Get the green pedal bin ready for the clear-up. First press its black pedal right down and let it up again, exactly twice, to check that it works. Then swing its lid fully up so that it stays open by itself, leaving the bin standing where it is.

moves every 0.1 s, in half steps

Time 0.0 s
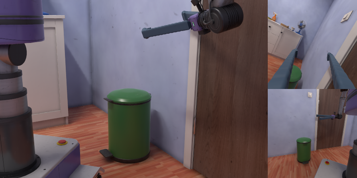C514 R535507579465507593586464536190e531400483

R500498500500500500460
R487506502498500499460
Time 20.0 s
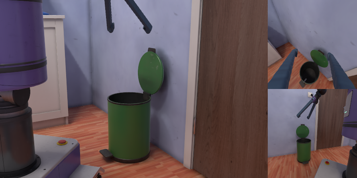C514 R495516631528571565592500461190e470333566

hold
hold
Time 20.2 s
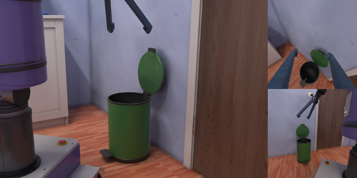C514 R495516631528571565592500461190e470333566

done
